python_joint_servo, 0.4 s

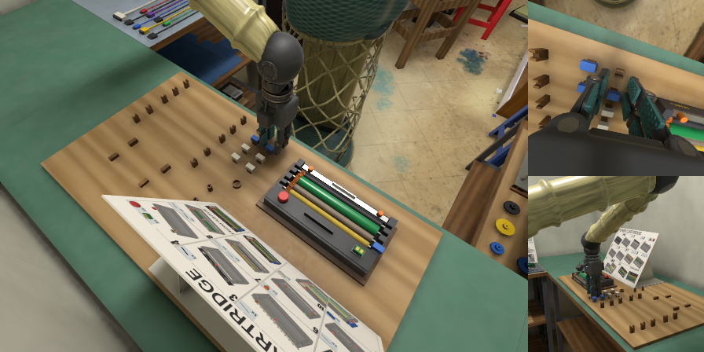R joints 108 15 60 112 -82 -60 -81, 595 94 46, 1 0 -100, 14 99 1, 32. Torso joints 621. Camera 986 290 585, -45 -26 -85, -51 86 1
arm.servo_j([1.885, 0.266, 1.045, 1.963, -1.439, -1.054, -1.414])
arm.gripper.move(0.032)
torso.move(0.621)

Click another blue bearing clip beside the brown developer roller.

arm.gripper.move(0.000)
